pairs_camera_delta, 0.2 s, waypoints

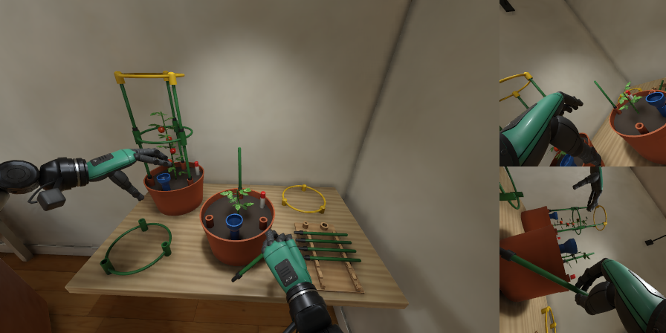R 73 202 471, 17 -3 98, -62 -78 9, 6, tips 14 36 124, 24 57 126, 7 58 125, -10 42 56, -22 42 51. L -258 34 480, 40 48 78, -55 81 -22, 96, tips 15 9 124, 21 -102 125, 4 -103 125, -13 -103 122, -27 -98 105. Base. Head -4 19. Camera 575, 1 -87 -49

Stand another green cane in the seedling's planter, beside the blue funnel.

R: position x=-45 y=-25 z=-18 rotation rx=+3.6 ry=-0.2 rz=-8.1 grip=-6 thumb thumb_x=+2 thumb_y=+12 thumb_z=-4 index index_x=-1 index_y=-7 index_z=-2 middle middle_x=-1 middle_y=-4 middle_z=-2 ring ring_x=+0 ring_y=+0 ring_z=+0 little little_x=+0 little_y=+0 little_z=+0 | L: position x=-9 y=+5 z=-6 rotation rx=-0.1 ry=+0.7 rz=-0.1 thumb thumb_x=+0 thumb_y=+0 thumb_z=+0 index index_x=+0 index_y=+0 index_z=+0 middle middle_x=+0 middle_y=+1 middle_z=+0 little little_x=-1 little_y=-3 little_z=-2 | base forward=+0 left=+0 turn_left=+0.0 | head pan=+0.0 tilt=+0.1
